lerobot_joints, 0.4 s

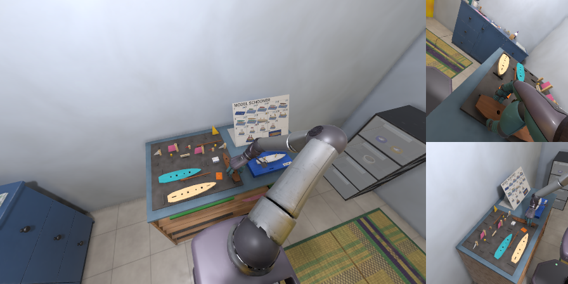R joints 60 67 38 93 -1 57 -125, 435 -119 26, -5 12 -99, -5 99 12, 41, tips 16 17 124, 24 72 125, 7 73 125, -10 40 61, -21 40 56. Torso joints 726. Base. Head -16 47. Camera 35 130 812, 64 -19 -74, -27 -96 0
{"j1.pos": 60.3, "j2.pos": 66.6, "j3.pos": 37.9, "j4.pos": 92.7, "j5.pos": -1.4, "j6.pos": 57.2, "j7.pos": -124.8, "grip.pos": 42, "thumb_x.pos": 15.6, "thumb_y.pos": 17.1, "thumb_z.pos": 124.3, "index_x.pos": 23.9, "index_y.pos": 72.3, "index_z.pos": 125.0, "middle_x.pos": 6.8, "middle_y.pos": 73.3, "middle_z.pos": 124.9, "ring_x.pos": -9.6, "ring_y.pos": 40.0, "ring_z.pos": 61.3, "little_x.pos": -21.2, "little_y.pos": 39.5, "little_z.pos": 55.5, "t1.pos": 726.0, "forward.pos": 0.0, "left.pos": 0.0, "turn_left.pos": 0.0, "pan.pos": -15.9, "tilt.pos": 47.4}

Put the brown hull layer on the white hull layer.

{"j1.pos": 60.8, "j2.pos": 65.3, "j3.pos": 38.6, "j4.pos": 93.3, "j5.pos": -0.9, "j6.pos": 57.9, "j7.pos": -124.5, "grip.pos": 27, "thumb_x.pos": 15.6, "thumb_y.pos": 31.4, "thumb_z.pos": 121.8, "index_x.pos": 22.9, "index_y.pos": 65.3, "index_z.pos": 124.0, "middle_x.pos": 6.3, "middle_y.pos": 65.5, "middle_z.pos": 123.1, "ring_x.pos": -9.6, "ring_y.pos": 40.5, "ring_z.pos": 57.9, "little_x.pos": -20.7, "little_y.pos": 40.6, "little_z.pos": 52.9, "t1.pos": 726.0, "forward.pos": 0.0, "left.pos": 0.0, "turn_left.pos": 0.0, "pan.pos": -15.9, "tilt.pos": 47.4}
